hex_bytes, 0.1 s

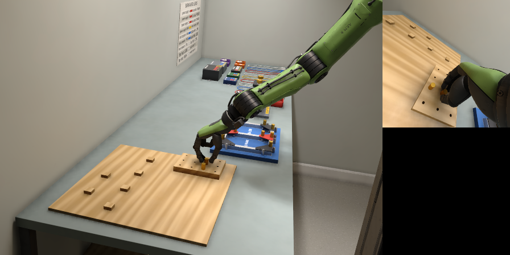R 89 543 1142, 0 100 0, -94 0 34, 14, tips 15 32 124, 24 62 125, 6 61 125, -10 40 66. Base. Camera 592, 3 36 93, 100 -7 0

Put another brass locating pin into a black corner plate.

800800800800800800E757FF8207FF8007BF8008007D5804800800800800800800
